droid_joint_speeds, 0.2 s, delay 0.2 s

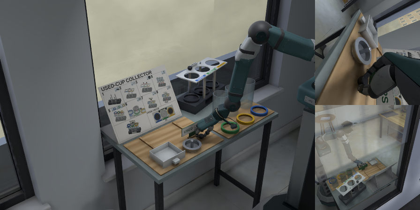R joints 52 61 111 -36 -33, 387 -430 32, -13 -36 -92, 89 -45 4, 11, tips 15 27 124, 15 63 125, 7 44 70. Torso joints 734. Base. Camera 1557 540 1077, -58 -64 -50, -73 68 -3

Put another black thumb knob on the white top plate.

[-0.01, -0.02, 0.19, -0.16, 0.00, 1.00, 0.000, 0.000, 0.000, 0.000, 0.000, 0.000, 0.000, 0.000, -0.009, 0.000, 0.000, 0.000, 0.00]
